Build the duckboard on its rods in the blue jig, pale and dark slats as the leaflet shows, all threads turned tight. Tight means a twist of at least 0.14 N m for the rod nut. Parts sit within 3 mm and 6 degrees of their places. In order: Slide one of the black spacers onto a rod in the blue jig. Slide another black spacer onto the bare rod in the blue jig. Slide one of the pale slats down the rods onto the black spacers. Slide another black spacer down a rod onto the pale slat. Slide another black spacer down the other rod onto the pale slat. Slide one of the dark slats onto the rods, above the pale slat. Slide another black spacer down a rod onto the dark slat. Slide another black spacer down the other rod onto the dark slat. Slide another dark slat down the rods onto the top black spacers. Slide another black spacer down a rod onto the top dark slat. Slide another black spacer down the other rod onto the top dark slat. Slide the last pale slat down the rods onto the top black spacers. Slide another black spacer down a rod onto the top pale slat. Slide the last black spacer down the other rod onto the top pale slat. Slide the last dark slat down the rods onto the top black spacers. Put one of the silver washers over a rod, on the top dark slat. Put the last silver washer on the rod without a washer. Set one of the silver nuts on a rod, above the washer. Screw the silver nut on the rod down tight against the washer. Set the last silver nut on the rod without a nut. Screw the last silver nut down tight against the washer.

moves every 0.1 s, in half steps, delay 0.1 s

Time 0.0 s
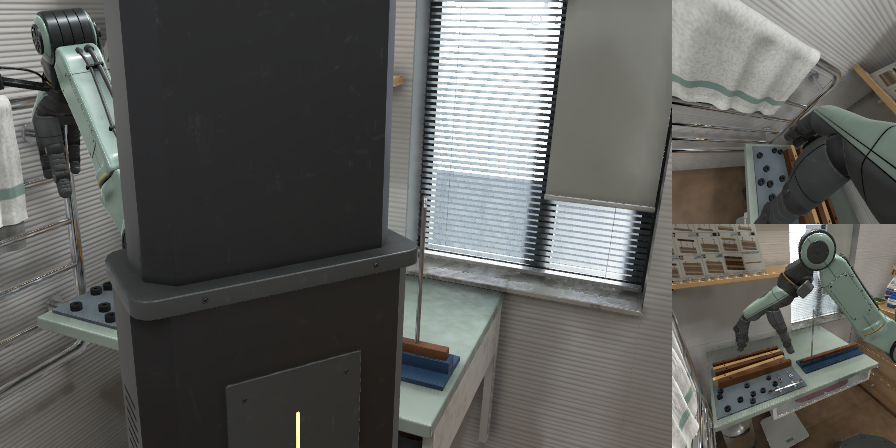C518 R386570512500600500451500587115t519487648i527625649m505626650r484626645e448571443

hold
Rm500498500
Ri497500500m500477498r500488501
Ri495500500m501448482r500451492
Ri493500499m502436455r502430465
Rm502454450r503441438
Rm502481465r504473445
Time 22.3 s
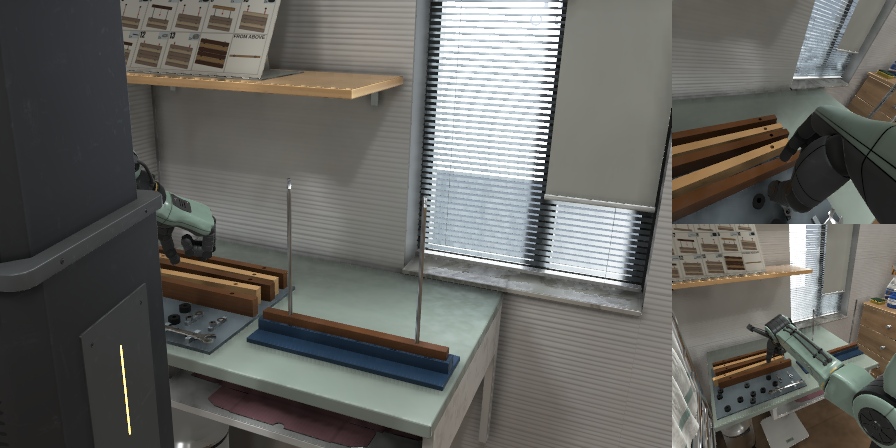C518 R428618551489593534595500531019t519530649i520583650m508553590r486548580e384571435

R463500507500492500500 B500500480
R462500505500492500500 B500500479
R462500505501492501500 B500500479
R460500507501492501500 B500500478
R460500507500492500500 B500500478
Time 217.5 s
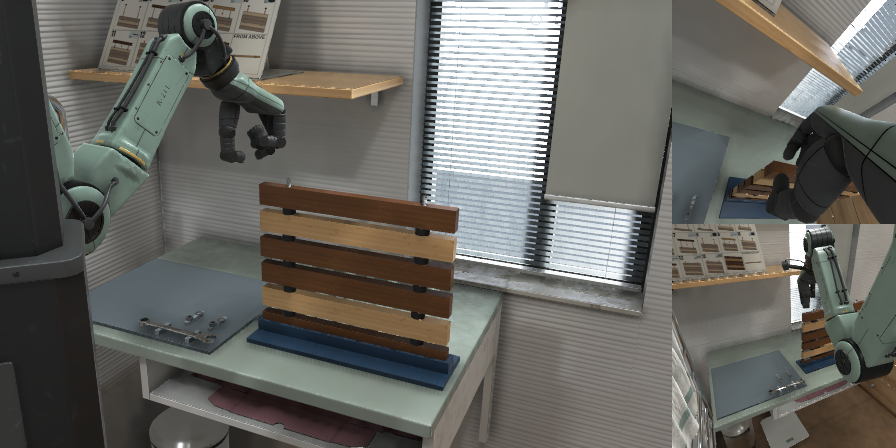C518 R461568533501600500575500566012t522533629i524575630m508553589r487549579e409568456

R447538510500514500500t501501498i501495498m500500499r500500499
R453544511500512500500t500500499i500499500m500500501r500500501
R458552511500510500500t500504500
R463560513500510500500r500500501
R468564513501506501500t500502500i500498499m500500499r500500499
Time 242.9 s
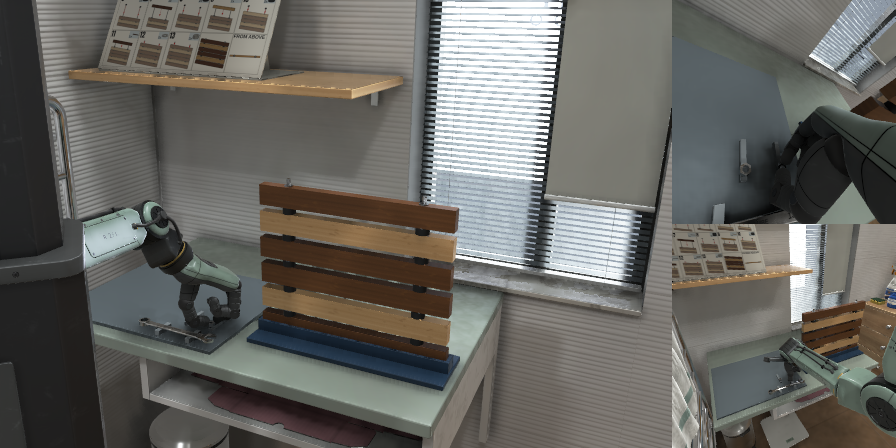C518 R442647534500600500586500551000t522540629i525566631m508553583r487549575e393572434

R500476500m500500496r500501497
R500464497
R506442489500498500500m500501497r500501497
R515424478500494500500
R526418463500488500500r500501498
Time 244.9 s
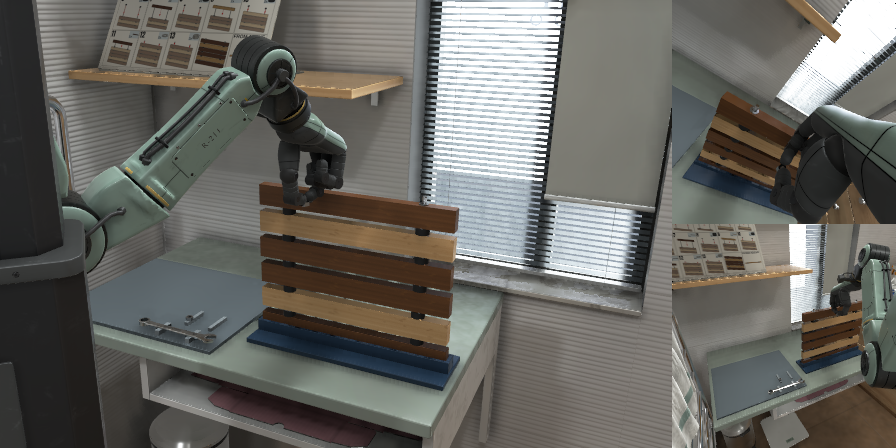C518 R491577506500600501557500582001t522540629i525566632m508554578r487551569e416569444

R598462497500486500500
R602474496500484500500
R604486495500482500500
R604496495500482497500
R599506493500482497500
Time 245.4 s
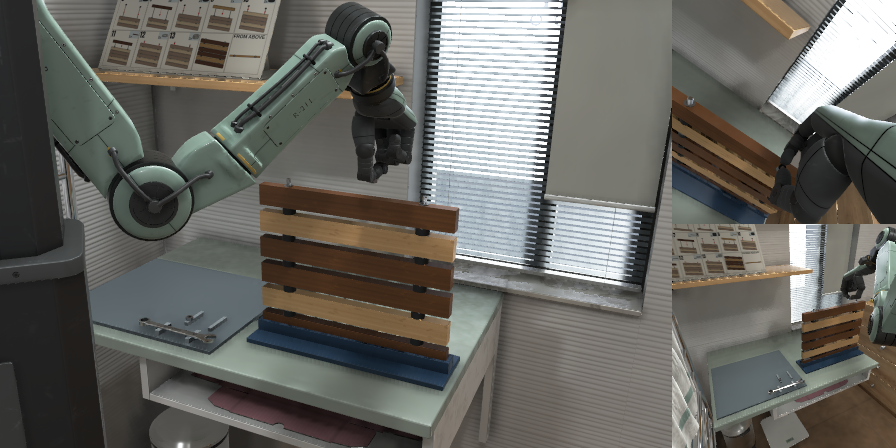C518 R521568505499600500542501591001t522540629i525566632m508554578r487551569e447554450

R589510494501482499500
R568510494501486499500
R543508496500492497500
R518504499
hold
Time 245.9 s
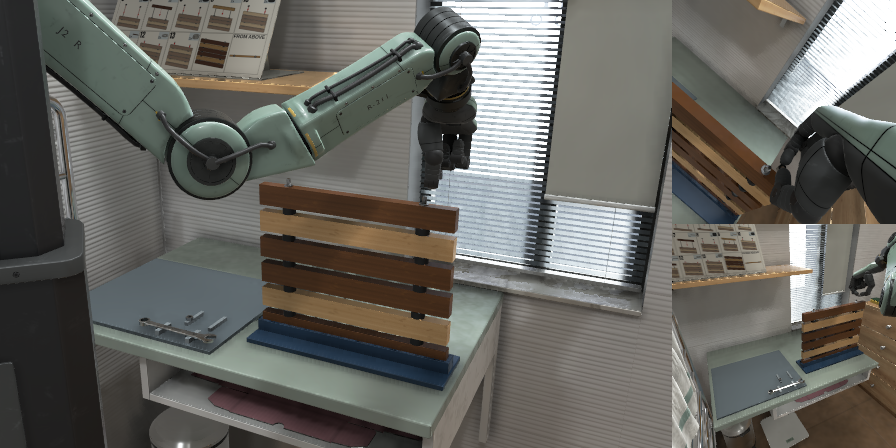C518 R540570503499600499530501595001t522540629i525566632m508554578r487551569e460544450

Rt501504499i501495497
R497500500501500499500
hold
R500502500
R497502503
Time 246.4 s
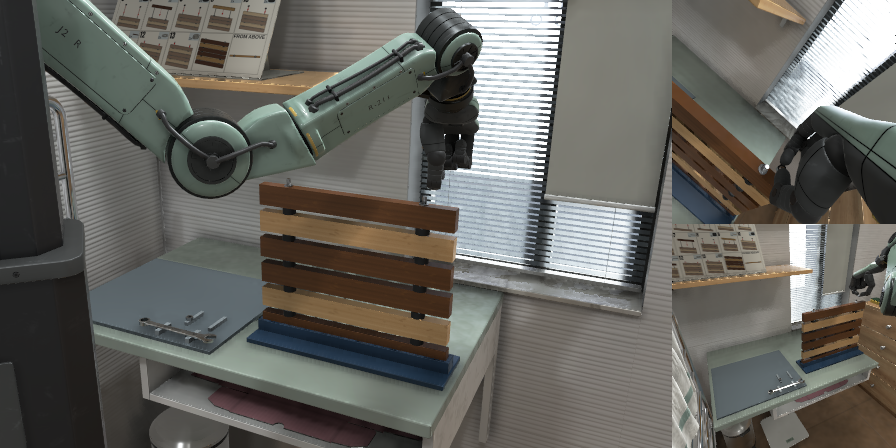C518 R540570503500600500530500596001t523539630i525566631m508554578r487551569e459545450

R486508505
R479512506
R481512506
R490510504
R496510501
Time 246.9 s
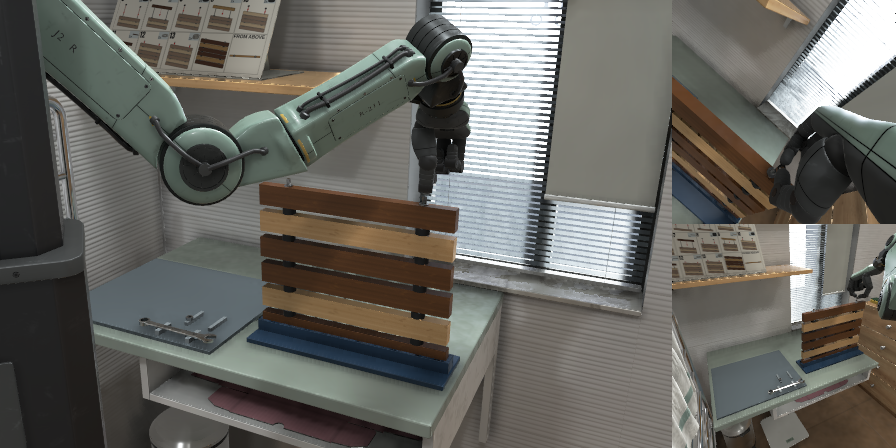C518 R537572504500600500530500596001t523539630i525566631m508554578r487551569e456548450

R499510499
R500510500
R500508500
R500508500
R500508500
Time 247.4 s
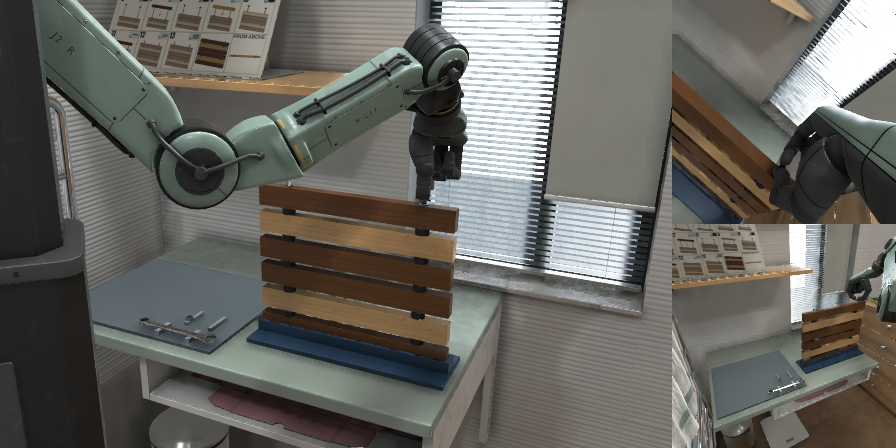C518 R536575505500600500529500596001t523539630i525566631m508554578r487551569e455548450

hold
R499504499
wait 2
Rt500503499i500497499m500500501r500500501
Rt500498500i500503500m500500502r500499502
Rt499497500i501505500m500500503r500499503
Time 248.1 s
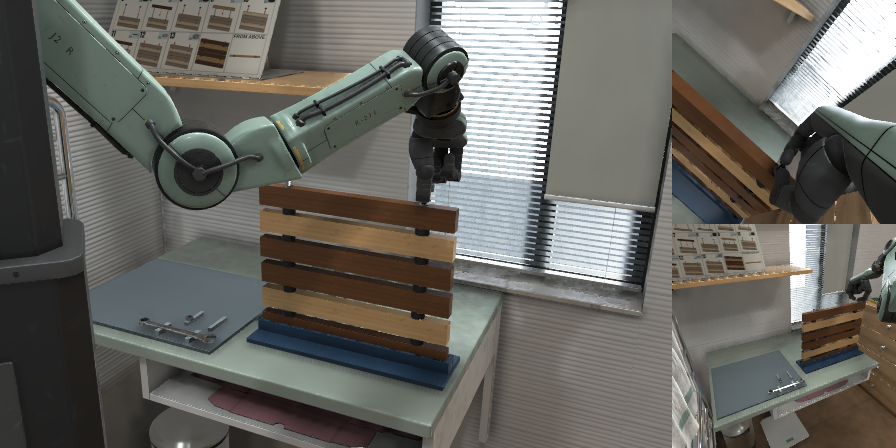C518 R536575504500600500530500596001t522540629i525566631m508554579r487550570e455548450

Rt497497500i504504500m500500504r500499503
Rt493499500i506501500r500500503
Rt491501500i508497500m500500503
Rt492502500i506496500r500500502
Rt497504500i502495500m500500502
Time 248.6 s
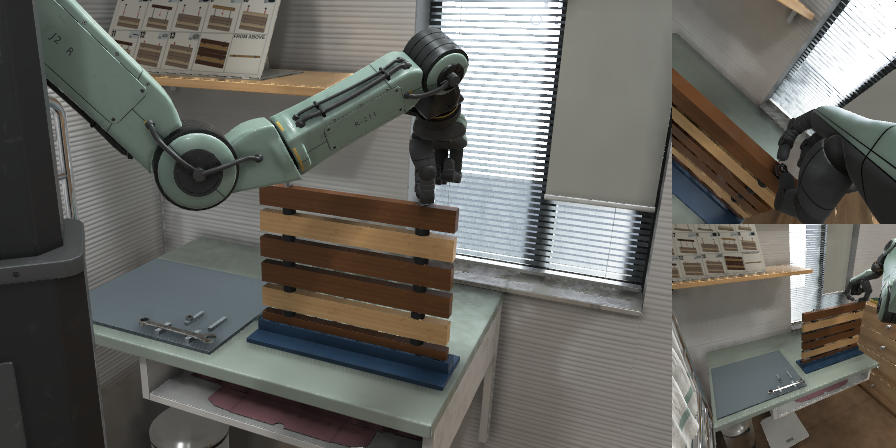C518 R536576504500600500530500596004t514538629i533568631m508554583r487550574e455548450

Rt502506500i498494499
Rt505508499i496493498r500500501
Rt505505499m500500501
Rt505504499i497496498r500500501
Rt505504498
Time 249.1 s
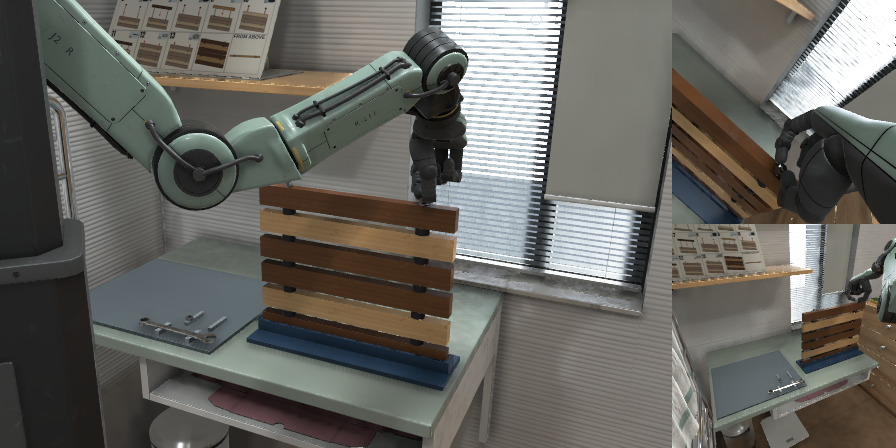C518 R536576504500600500530500596000t515542630i533564632m508553585r487549576e455548450

Rt505503498i496496497r500500501
Rt506503498i496496497
Rt507503498i496496497m500500501
Ri496496497
Rt506504498
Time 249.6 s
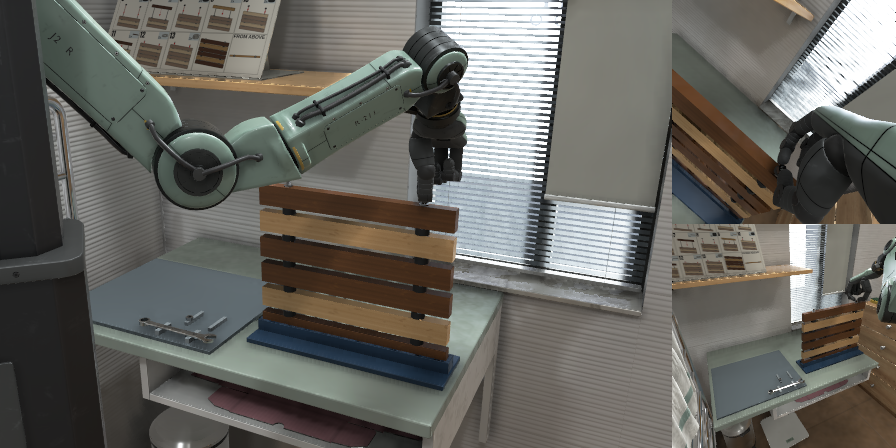C518 R536575504500600500530500596000t520540629i527565632m508553586r487549576e455548450

hold
Rt503500500i499501500
Rt502498500i499504500
Rt501497500i499505500
R500502500t498497500i501504500
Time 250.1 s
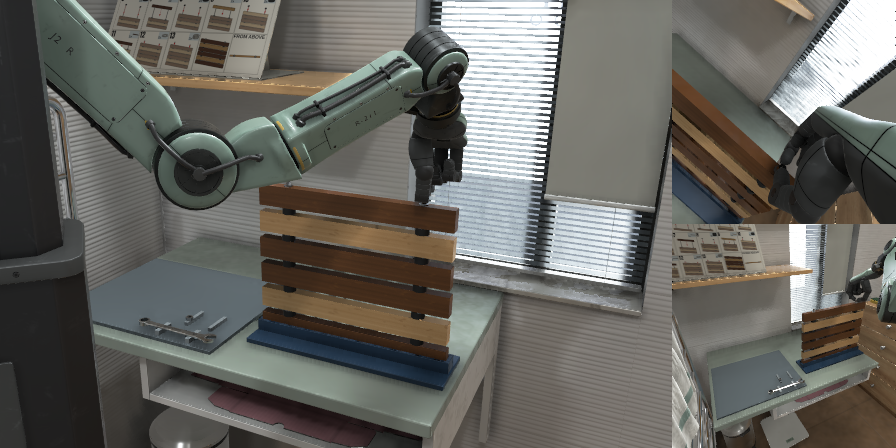C518 R536576504500600500530500596003t524538630i525568631m508554586r487549576e455548450

Rt494499500i505501500
Rt490501500i508498500
Rt490503500i509496500
Rt494504500i505495500
Rt500505500i500495499
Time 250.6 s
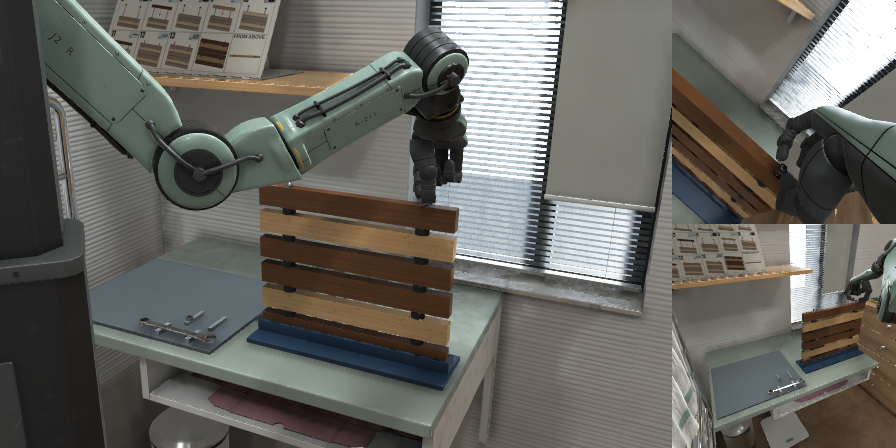C518 R536576504500600500530500596002t512539630i535566631m508554586r487549576e455548450

Rt504507499i496494498
Rt505507499i496494498
Rt505504499
Rt505504498i497496498
Rt506504498
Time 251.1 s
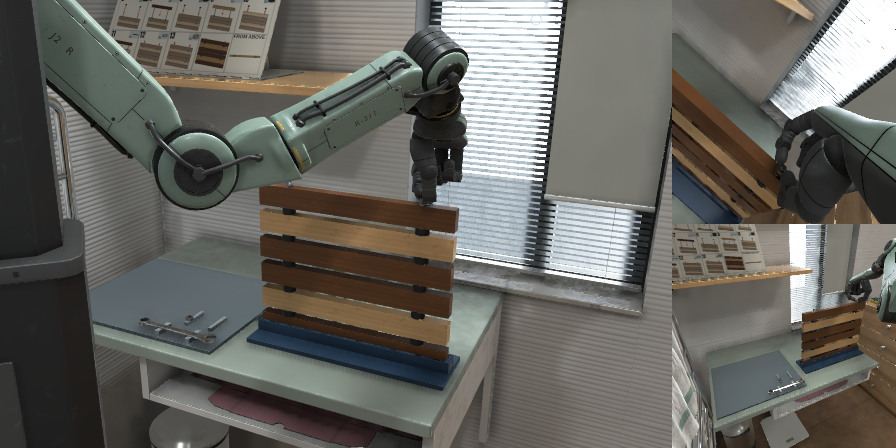C518 R536576504500600500530500596000t514542631i532564632m508554586r487549576e455548450

Rt506504497i496496497
Rt506504497i496496497
Rt506504497i496496497
Rt506505498i497496497
hold
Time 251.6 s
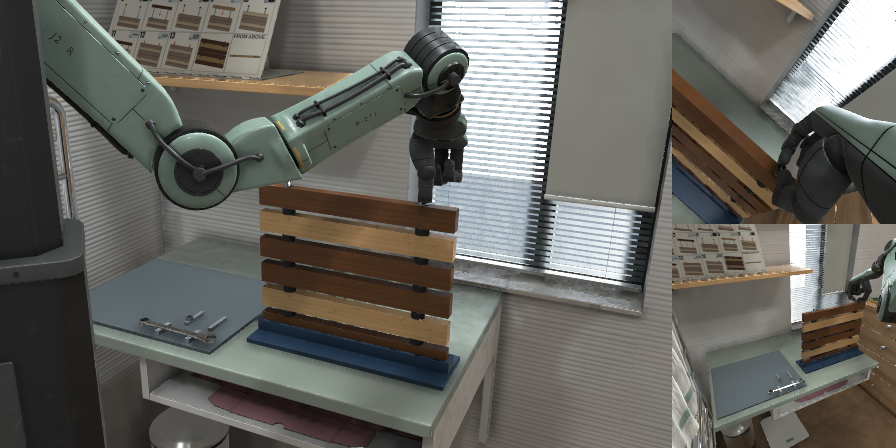C518 R536576504500600500530500596000t520540629i527565632m508554586r487549576e455548450

Rt504505498
Rt502498500i500502499
Rt501497499i499505499
Rt500496500i500505500
Rt496498500i503503500
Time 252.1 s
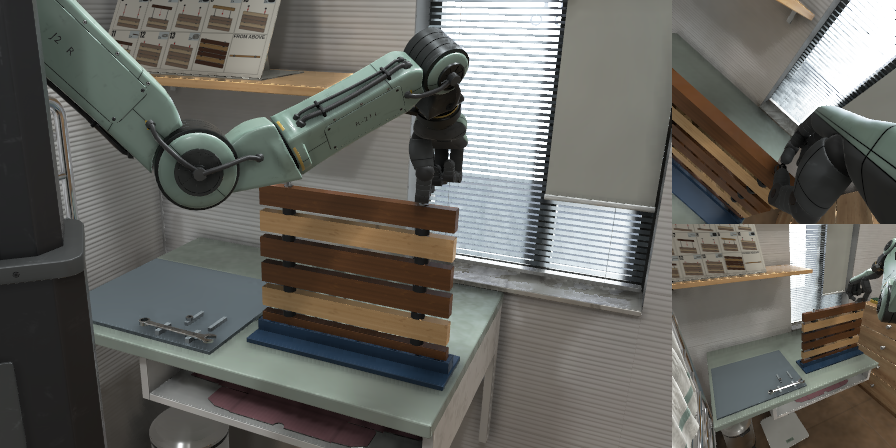C518 R536576504500600500530500596005t523537629i525570631m508554586r487549576e455548450

Rt492500500i508499500
Rt490502500i509496500
Rt492503500i506495500
Rt498505500i502495499
Rt502507500i497494499
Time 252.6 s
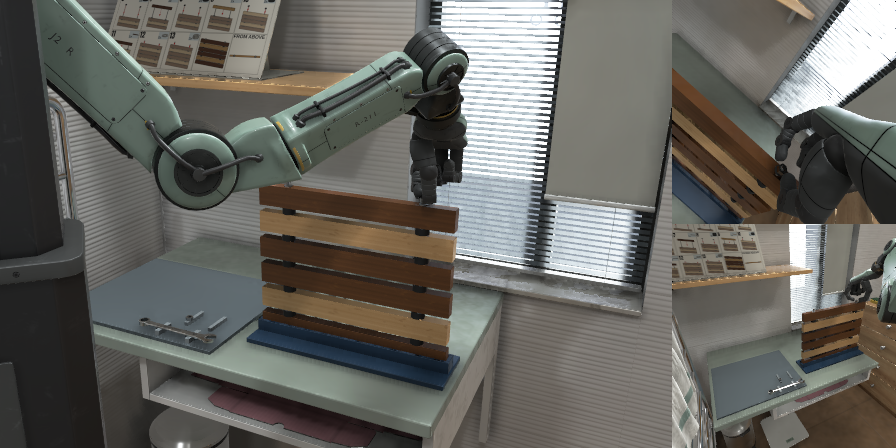C518 R536576504500600500530500596002t512539629i534566631m508554586r487549576e455548450

Rt505507499i496493498
Rt505505499
Ri497496498
Rt505504498
Rt506504498i496497498
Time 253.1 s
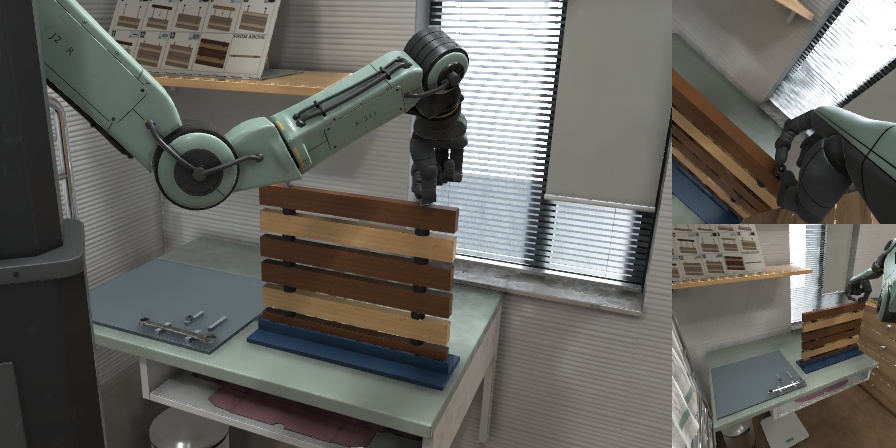C518 R536576504500600500530500596000t515541630i532564632m508554586r487549576e455548450

Rt506504497i496497497
Rt507504497i496497497
Ri496496497
Rt505504498
hold
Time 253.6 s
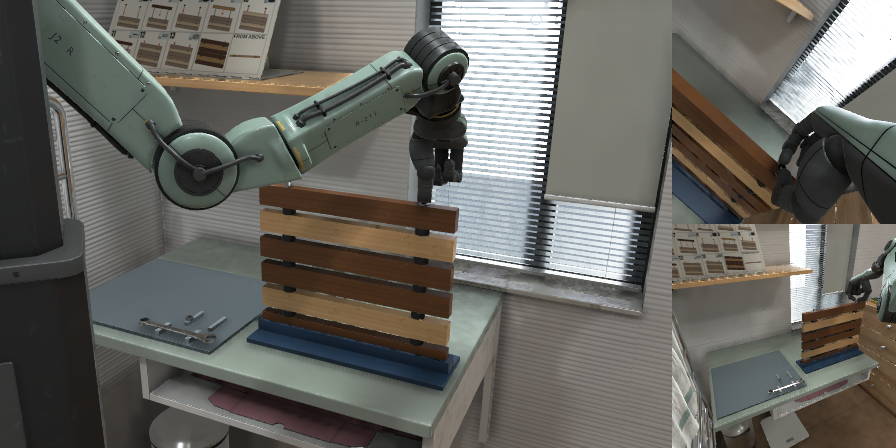C518 R536576504500600500530500596001t521540629i526566632m508554586r487549576e455548450

Rt502499500i499501499
Rt502497500i500504500
Rt501496500i499505500
Rt498497500i502504500
R500500500t493499500i506500500
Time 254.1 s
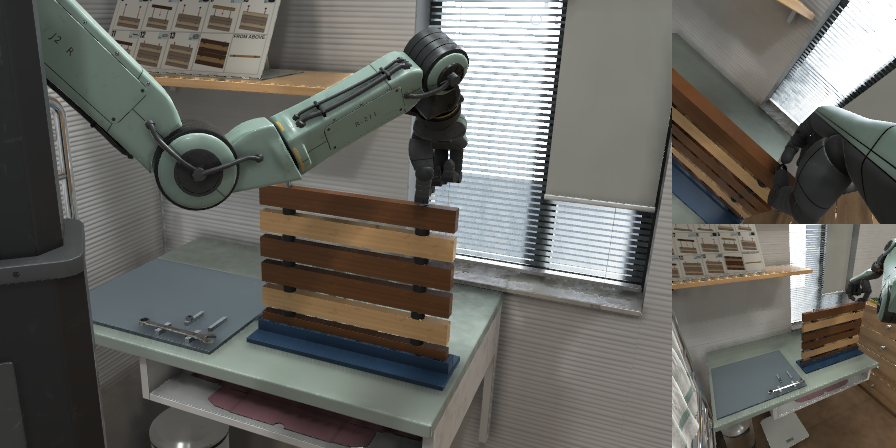C518 R536576504500600500530500596006t523536629i525570631m508554586r487549576e455548450

Rt490502500i509497500
Rt490503500i508496500
Rt496504500i504495499
Rt501506500i499494499
Rt505507499i496493498
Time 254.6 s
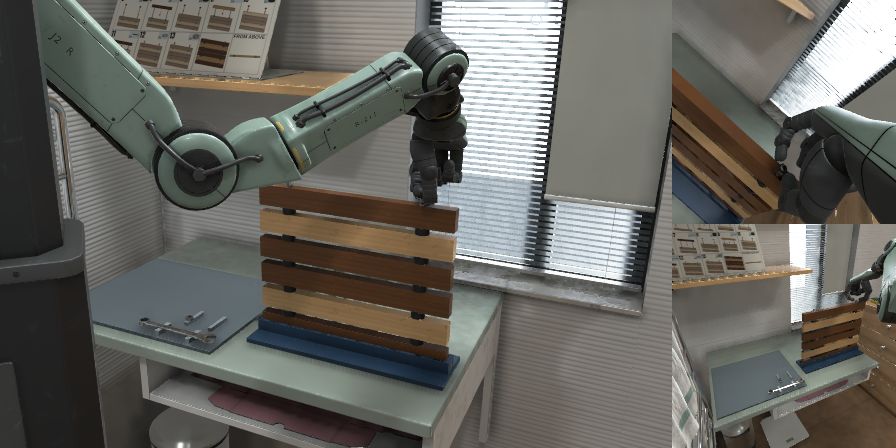C518 R536576504500600500530500596000t513541629i534564630m508554586r487549576e455548450

Rt505506499
Rt505504499i497496499
Rt505504498i497496498
Rt505504498i496496498
Rt506504497i496497497
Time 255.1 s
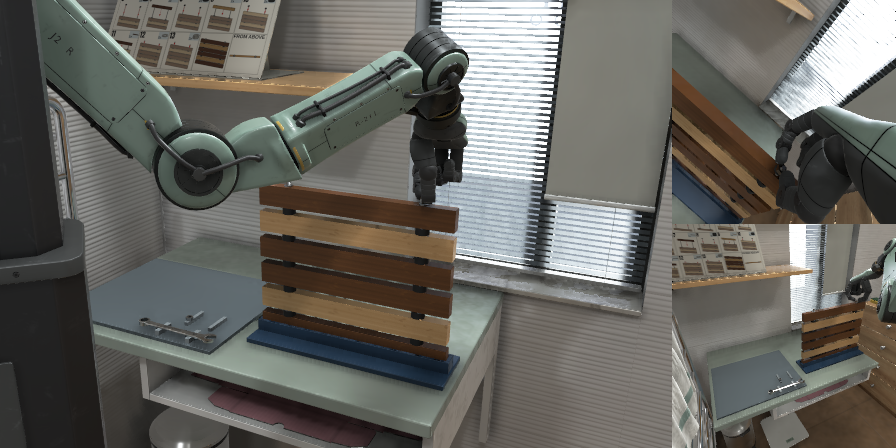C518 R536576504500600500530500596000t516541630i531564632m508554586r487549576e455548450

Rt506504497i496497497
Rt506504497i497497497
Rt505504498i497496497
Rt505504499
Rt502500500i498500499
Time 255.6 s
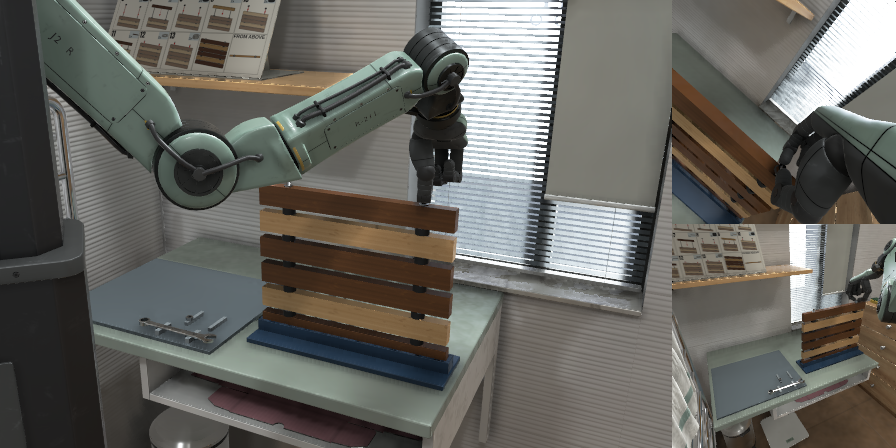C518 R536576504500600500530500596001t522540629i525566631m508554586r487549576e455548450

Rt502497500i500502500
Rt501497500i500505500
Rt499497500i501504500
Rt495499500i504502500
Rt491500500i508498500
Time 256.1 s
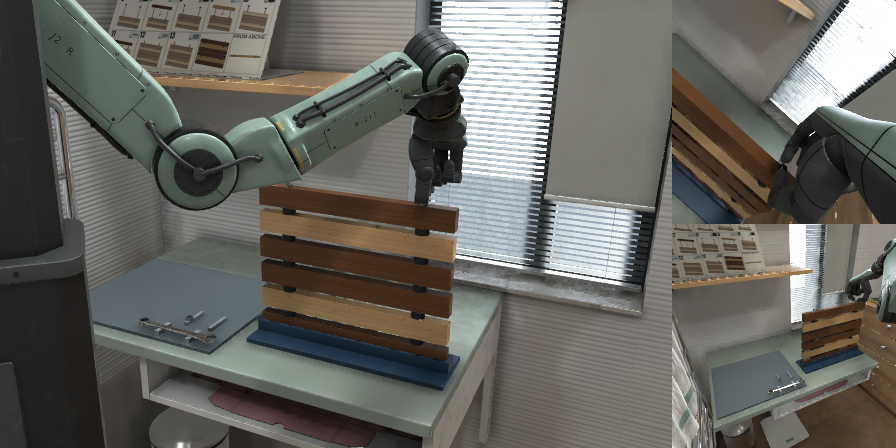C518 R536576504500600500530500596006t523537629i525570631m508554586r487549576e455548450

Rt490502500i509496500
Rt494503500i506496500
Rt499505500i501495499
Rt503507499i497494498
Rt504507499i495493498
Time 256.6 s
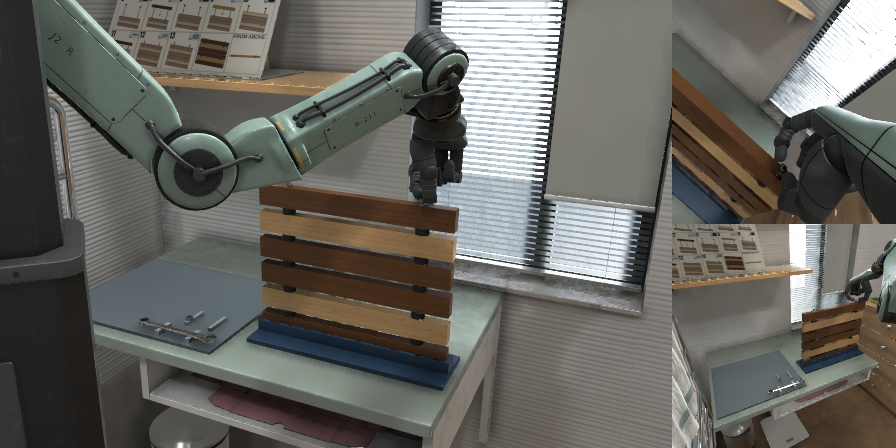C518 R536576504500600500530500596000t514542629i534563630m508554586r487549576e455548450

Rt504505499
Rt505504499i497496498
Ri497496497
Rt506504498
Rt506504497i496497497
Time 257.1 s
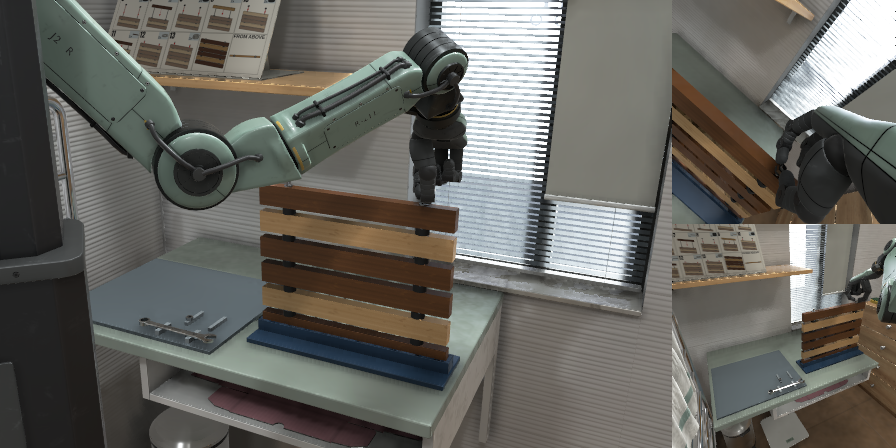C518 R536576504500600500530500596000t516541631i531564632m508554586r487549576e455548450

Rt506504497i496496497
Rt506504497i496496497
hold
Rt504505498
Rt502499500i499501500
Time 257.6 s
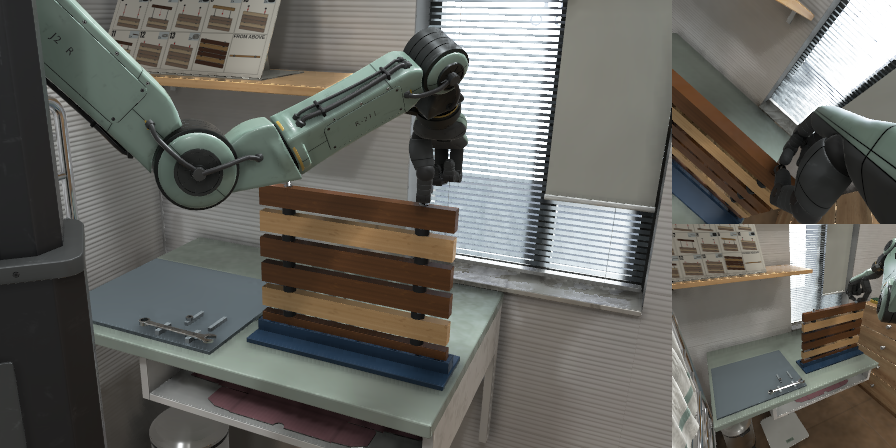C518 R536576504500600500530500596001t522539630i526565631m508554586r487549576e455548450

Rt502497500i499505500
Rt500497500
Rt497497500i503503500
R500500500t492500500i506500500
Rt490502500i509497500
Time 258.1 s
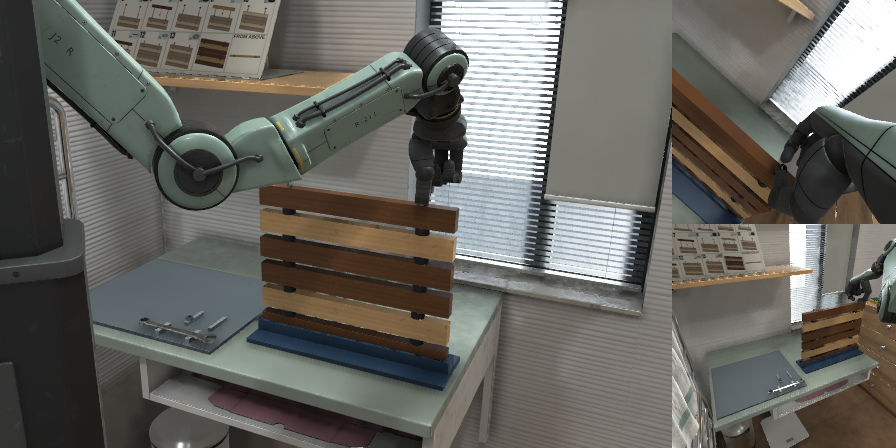C518 R536576504500600500530500596006t520536629i528570631m508554586r487549576e455548450

Rt491503500i507496500
Rt496504500i503495499
Rt501506499i498494498
Rt505507499i496493498
Rt505505499
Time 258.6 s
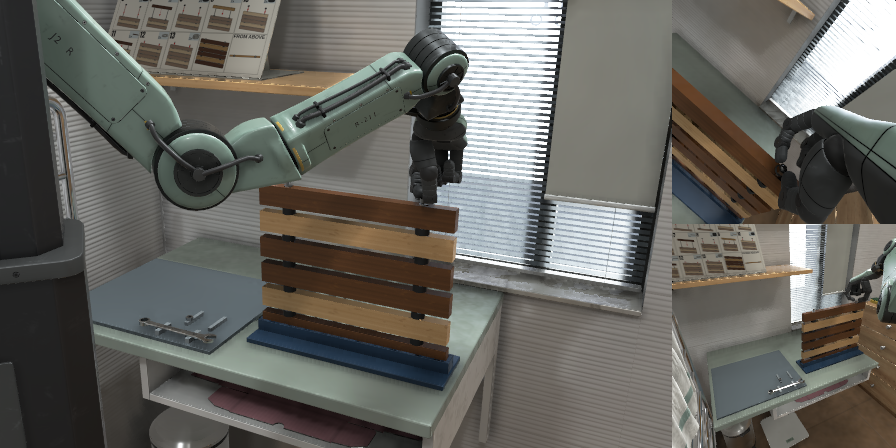C518 R536576504500600500530500596000t513542629i533563631m508554586r487549576e455548450

Rt505504499i497496498
Rt506504499
Rt506504498i496497497
Rt506504498
Rt506504497i496497497
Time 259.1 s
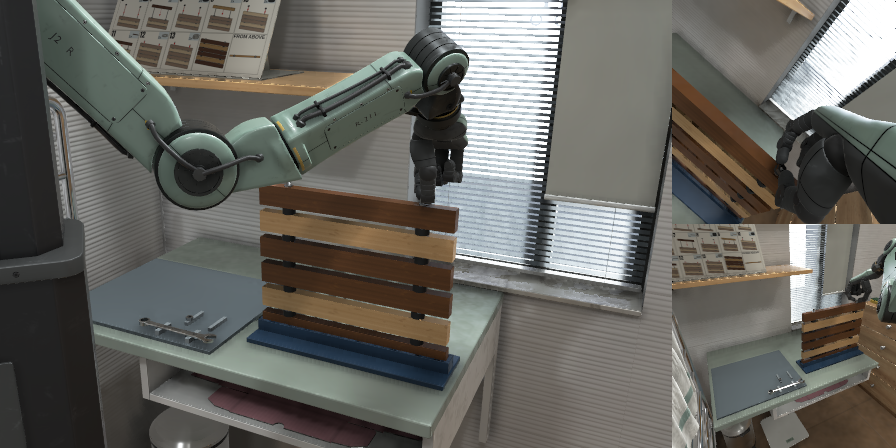C518 R536576504500600500530500596000t518541630i530565632m508554586r487549576e455548450

Rt506504498i496496498
Rt506504498
hold
Rt502499500i499500499
Rt501497500i499503499
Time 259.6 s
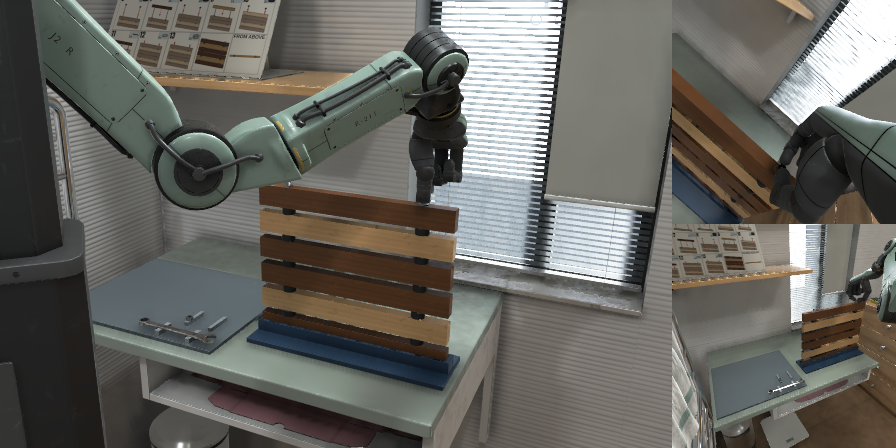C518 R536576504500600500530500596001t523540630i525566632m508554586r487549576e455548450

Rt501496500i499505499
Rt499497500i502504500
Rt494499500i505501500
Rt490501500i508498500
Rt490503500i508496500
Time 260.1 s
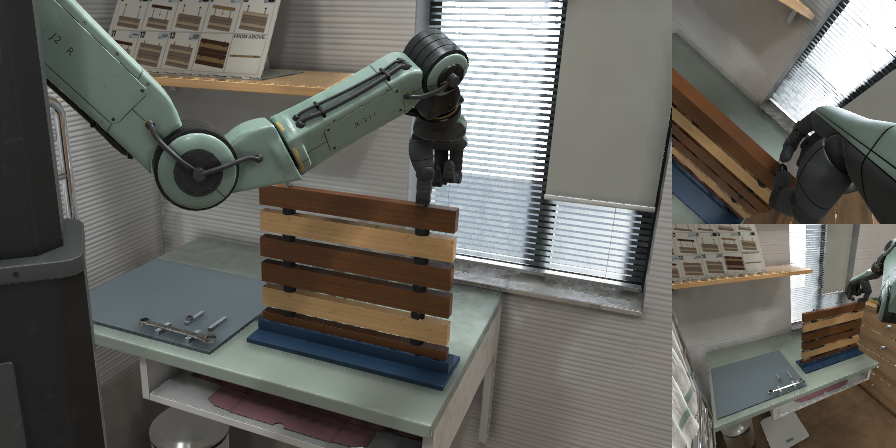C518 R536576505500600500530500596006t520536630i528570631m508554586r487549576e455548450

Rt495504500i505496500
Rt500506499i500495499
Rt504507499i497493498
Rt505507499i496493498
Rt505504499i497496499
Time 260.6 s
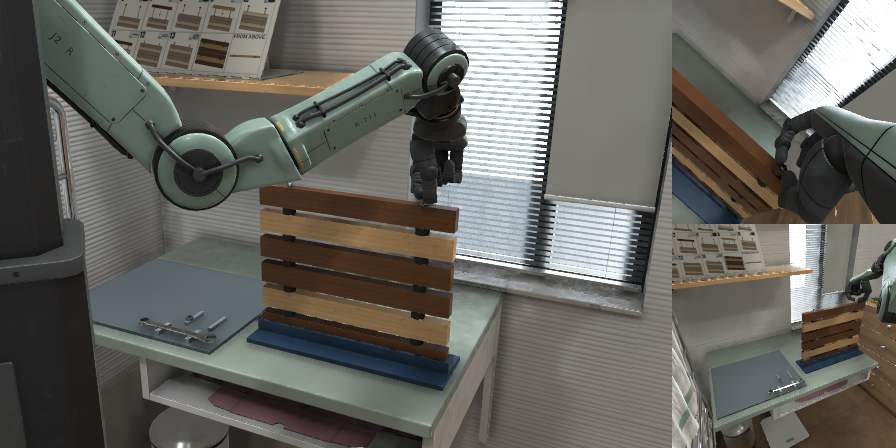C518 R536576504500600500530500596000t513542630i533563631m508554586r487549576e455548450

Ri496496498
Rt505504498
Rt506504498i496496497
Rt506504498i496496497
Rt506504497i496496497
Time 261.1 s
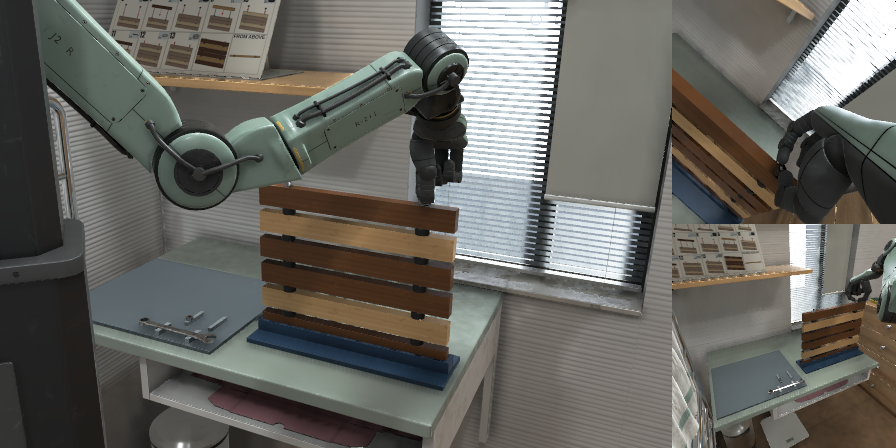C518 R536576504500600500530500596000t518540630i528565632m508554586r487549576e455548450

Rt506504497i497496497
hold
Rt504505498
Rt502498500i500502499
Rt501497500i499505500
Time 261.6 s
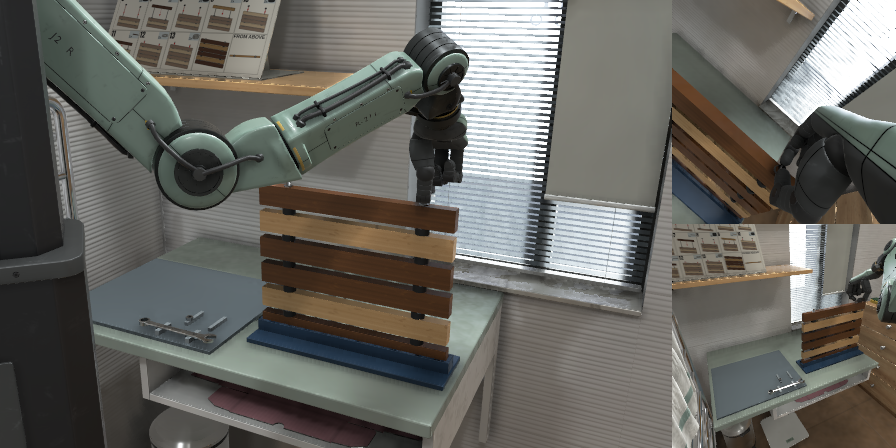C518 R537576504500600500530500596001t523539629i525566631m508554586r487549576e455548450

Ri500505500
Rt496498500i504503500
R500500500t492500500i508499500
Rt489502500i509497500
Rt492503500i506496500
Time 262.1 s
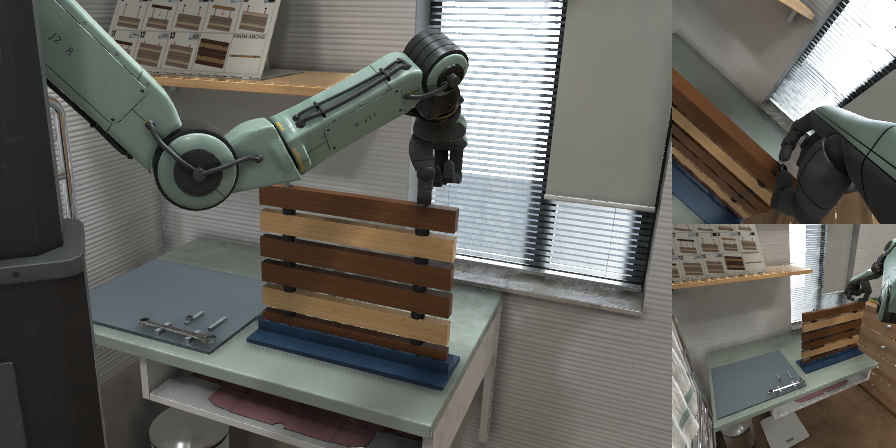C518 R536576505500600500530500596005t516537629i532569631m508554586r487549576e455548450

Rt498505500i502495499
Rt503506499i498494498
Rt505507499i496493498
Rt505505499i496495499
hold
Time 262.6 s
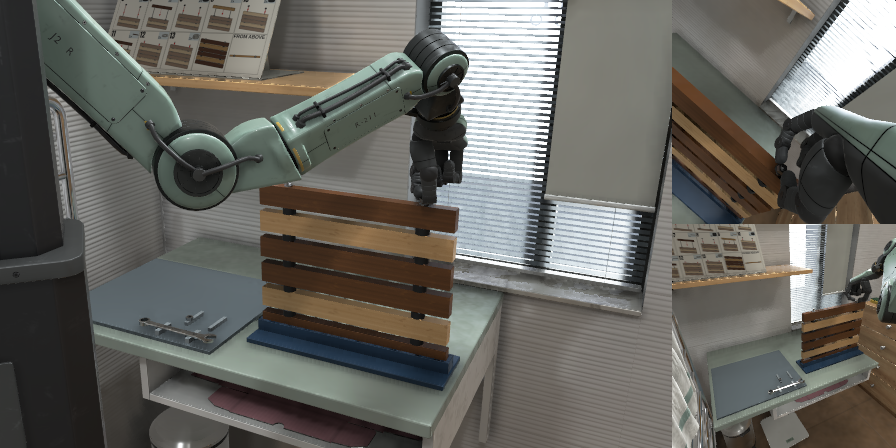C518 R536576504500600500530500596000t514542630i533563631m508554586r487549576e455548450

Rt505504498i497496498
Rt506504498i497496498
Ri496497497
Rt506504497i496497497
Rt506505497i496497497
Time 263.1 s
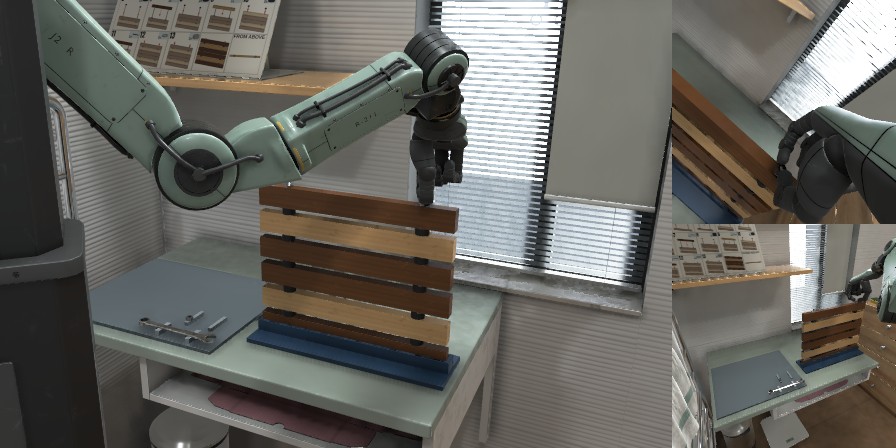C518 R536576504500600500530500596000t518540630i529565632m508554586r487549576e455548450

hold
Rt505504499
Rt502499500i499500499
Rt501497500i499503500
Rt501496500i500505500
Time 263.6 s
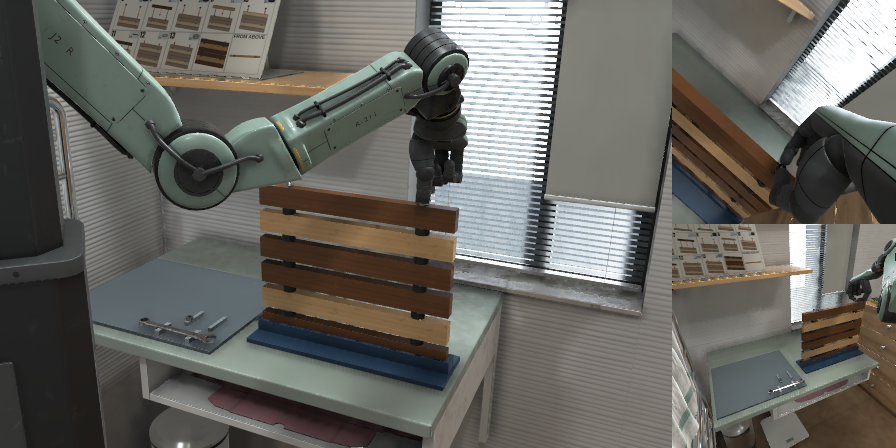C518 R536576504500600500530500596001t523539629i525566631m508554586r487549576e455548450

Rt498497500i502504500
Rt494499500i506501500
Rt490502500i509497500
Rt490503500i508496500
Rt495504500i504495499
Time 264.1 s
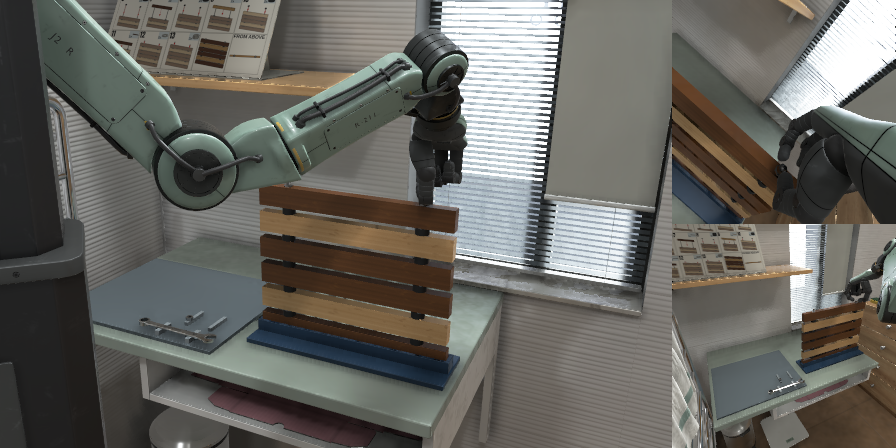C518 R536576505500600500530500596003t514538629i534568631m508554586r487549576e455548450

Rt501506500i499494499
Rt505507499i496493498
Rt506506499i496494499
Rt505504499
Rt505504498i497496498
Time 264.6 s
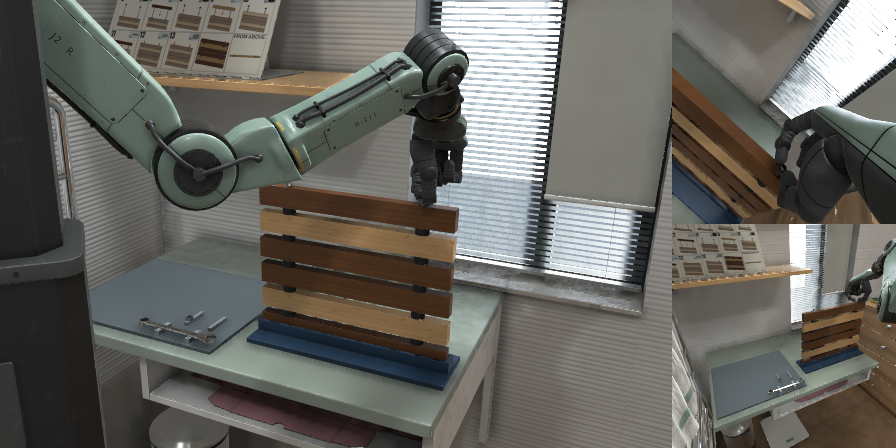C518 R536576504500600500530500596000t514542630i533563632m508554586r487549576e455548450

Rt505504497i496497497
Rt506504497i496497497
Rt506504497i496497497
Rt506505498i497497498
Rt506505498i497496497
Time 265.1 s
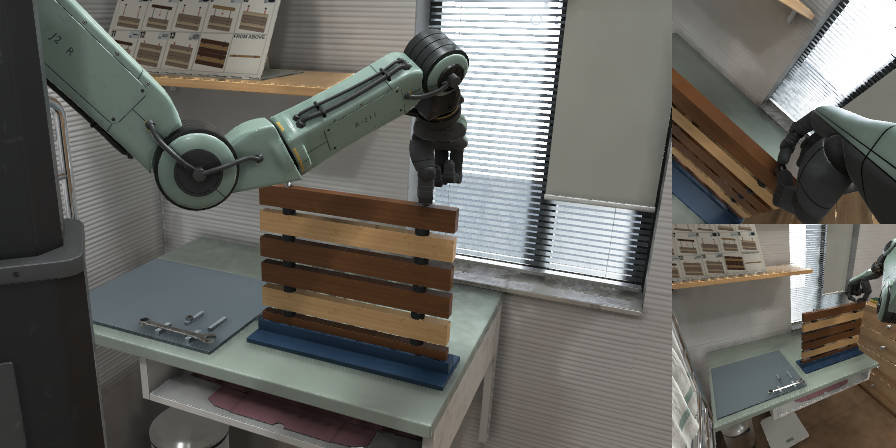C518 R536576504500600500530500596000t519540630i528565632m508554586r487549576e455548450

hold
Rt502499500i498500499
Rt501497500i499502499
Rt501496500i499505500
Rt500497500i501504500
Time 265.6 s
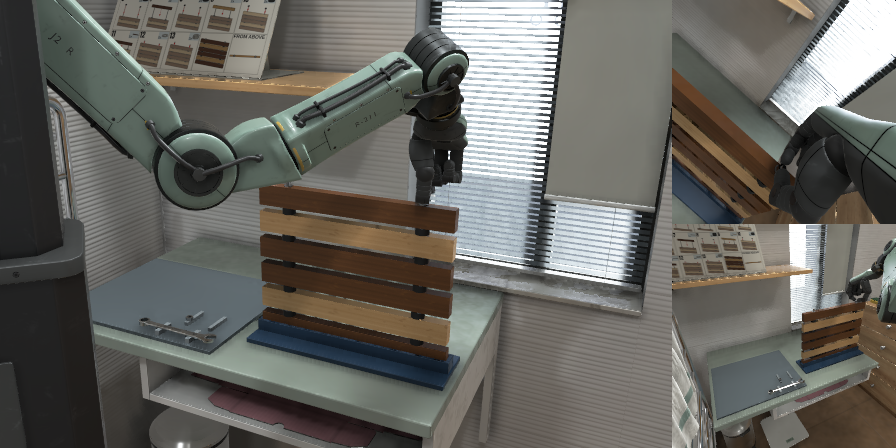C518 R536576504500600500530500596003t523538629i525567631m508554586r487549576e455548450

R500500500t496499500i505502500
Rt491501500i508498500
Rt490503500i509496500
Rt493504500
Rt499505499i501495499
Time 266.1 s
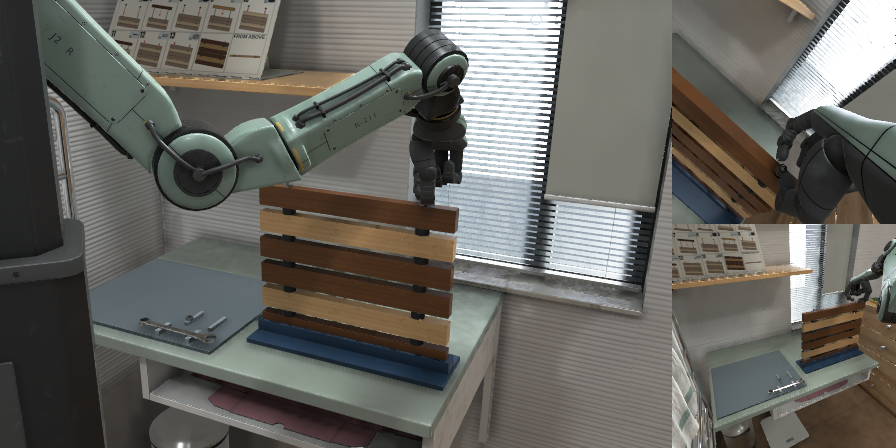C518 R536576505500600500530500596002t513539629i535567631m508554586r487549576e455548450

Rt503506499i497494498
Rt505507499i496493498
Rt505505500i497496499
Rt505504499i496496499
Rt505504498
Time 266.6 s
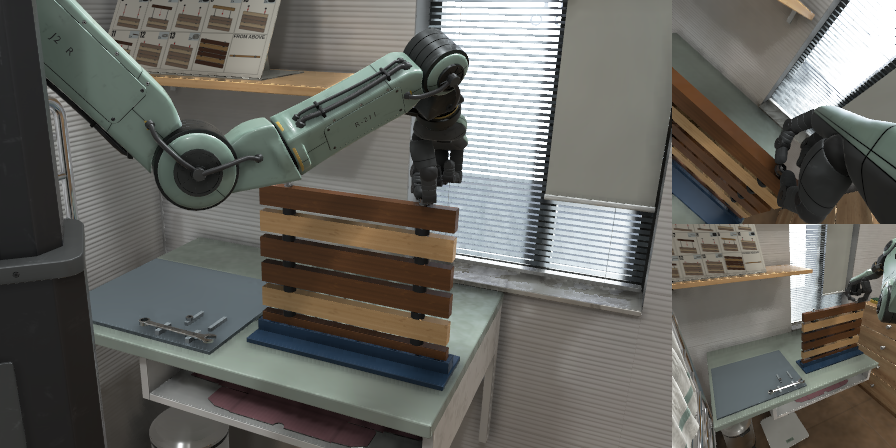C518 R536576504500600500530500596000t514542630i533563631m508554586r487549576e455548450

Rt506504497i496496497
Rt506504497i496497497
Rt506504497
Rt506505498i497496497
hold
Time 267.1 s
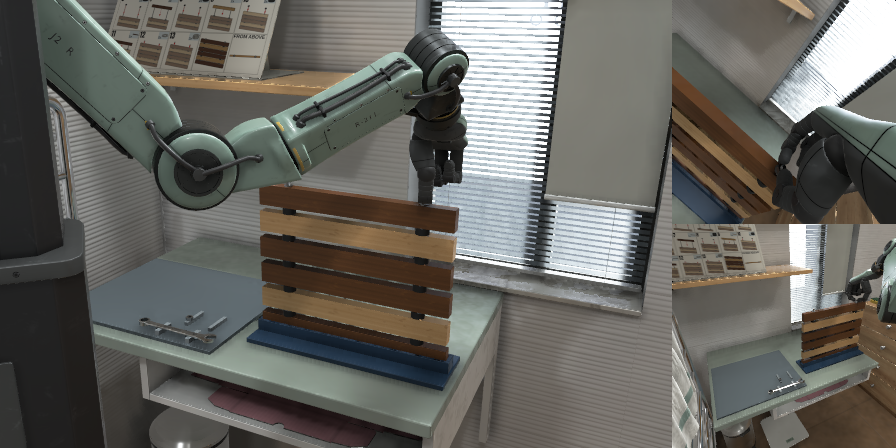C518 R536576504500600500530500596000t521540629i527566632m508554586r487549576e455548450

Rt505504498
Rt502499500i499501499
Rt502497500i499504500
Rt500497500i499505500
Rt497497500i503503500
